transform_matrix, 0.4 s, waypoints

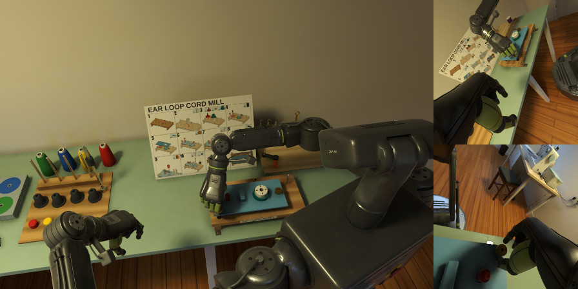R 389 135 866, 0 0 -100, -72 70 0, 17, tips 15 24 125, 15 70 126, 6 44 74, -10 41 66, -22 39 60. L 332 432 996, -1 -1 -100, -40 92 0, 25, tips 15 -19 125, 15 -74 125, 7 -44 74, -10 -41 66, -21 -39 60. Base. Camera -144 405 1770, 63 -32 -71, -48 -88 -3
right matrix: -0.698 -0.716 -0.002 0.389 -0.716 0.698 -0.002 0.135 0.003 0.000 -1.000 0.866; gripper: 0.017; thumb: 0.015 0.024 0.125; index: 0.015 0.070 0.126; middle: 0.006 0.044 0.074; ring: -0.010 0.041 0.066; little: -0.022 0.039 0.060
left matrix: -0.915 -0.403 -0.009 0.332 -0.403 0.915 -0.006 0.432 0.011 -0.002 -1.000 0.996; gripper: 0.025; thumb: 0.015 -0.019 0.125; index: 0.015 -0.074 0.125; middle: 0.007 -0.044 0.074; ring: -0.010 -0.041 0.066; little: -0.021 -0.039 0.060
base: 0.000 0.000 0.000

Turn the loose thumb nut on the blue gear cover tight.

right matrix: -0.212 -0.977 -0.003 0.388 -0.977 0.212 -0.003 0.136 0.004 0.002 -1.000 0.857; gripper: 0.007; thumb: 0.015 0.030 0.125; index: 0.015 0.061 0.126; middle: 0.006 0.043 0.073; ring: -0.010 0.041 0.065; little: -0.021 0.039 0.059
left matrix: -0.915 -0.402 -0.009 0.332 -0.402 0.915 -0.006 0.432 0.011 -0.002 -1.000 0.996; thumb: 0.015 -0.019 0.124; ring: -0.010 -0.040 0.065; little: -0.022 -0.039 0.059
